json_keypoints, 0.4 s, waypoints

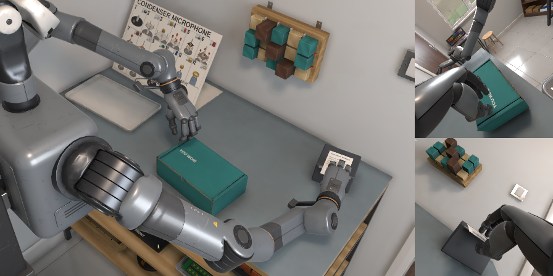R 753 -389 80, 76 22 -61, 59 17 79, 22, tips 17 27 123, 25 65 125, 6 66 124, -14 64 121. L 496 9 143, -1 -1 -100, 4 100 -1, 22, tips 17 -28 123, 25 -66 125, 6 -66 125, -14 -67 121. Camera -245 -700 1059, 58 47 -67, 67 -73 7
{"right": {"points": [662.4, -416.0, 153.9, 741.0, -393.0, 63.7, 765.8, -385.9, 96.9], "thumb": [16.8, 27.2, 123.3], "index": [25.2, 65.2, 124.7], "middle": [5.6, 66.3, 124.3], "ring": [-14.1, 64.1, 121.4]}, "left": {"points": [497.0, 10.0, 263.3, 497.0, 30.1, 143.2, 495.4, -11.7, 143.5], "thumb": [16.8, -27.8, 123.5], "index": [25.2, -65.7, 124.8], "middle": [5.6, -66.5, 124.6], "ring": [-14.4, -66.9, 121.3]}}

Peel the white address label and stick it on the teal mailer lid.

{"right": {"points": [662.4, -416.0, 154.0, 744.6, -392.0, 68.6, 762.2, -386.9, 92.3], "thumb": [16.8, 33.0, 123.4], "index": [24.8, 56.9, 124.8], "middle": [5.6, 59.8, 124.3], "ring": [-12.7, 54.0, 120.5]}, "left": {"points": [497.0, 10.3, 263.3, 497.0, 30.4, 143.2, 495.4, -11.5, 143.5], "thumb": [16.7, -27.2, 123.5], "index": [25.4, -64.8, 124.3], "middle": [5.6, -66.4, 124.6], "ring": [-14.2, -67.3, 121.4]}}
